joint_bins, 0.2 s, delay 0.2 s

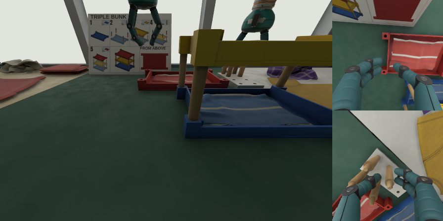R joints 107 53 -72 44 -89 91 -30, 675 -315 88, 0 0 -100, -70 -71 0, 29, tips 0 -23 146, 12 23 147, -12 22 147. L joints 122 30 -79 41 -82 95 -53, 656 73 148, 0 0 -100, 0 -100 0, 24, tips 0 21 146, 12 -20 147, -12 -20 147. Torso joints 398. Base. Head 0 32. Camera 187 0 146, 85 0 -53, 0 -100 0

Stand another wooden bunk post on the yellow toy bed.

128 128 128 128 128 128 128 48 128 131 128 128 125 128 128 124 128 128 128 128 128 128 128 128 49 128 128 128 128 128 128 128 128 128 128 128 128 128 128 128
